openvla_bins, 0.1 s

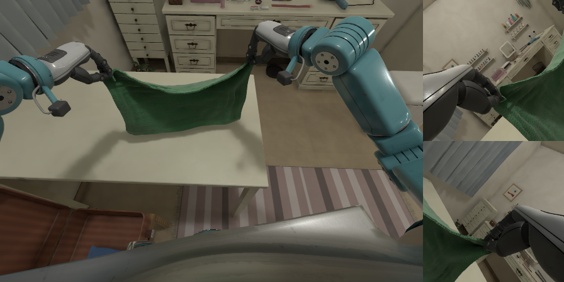R 109 -226 479, -26 9 96, -45 -89 -3, 0, tips 15 38 125, 21 50 126, 4 47 124. L -272 -165 451, 15 6 99, -26 97 -2, 0, tips 15 -50 120, 22 -54 124, 3 -52 123. Base. Head -10 58. Camera 1388, 0 -53 -85

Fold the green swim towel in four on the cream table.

128 128 128 128 128 128 0 128 128 128 128 128 128 128 128 128 128 128 128 128 128 128 0 128 128 128 128 128 128 128 128 128 128 128 128 128 128
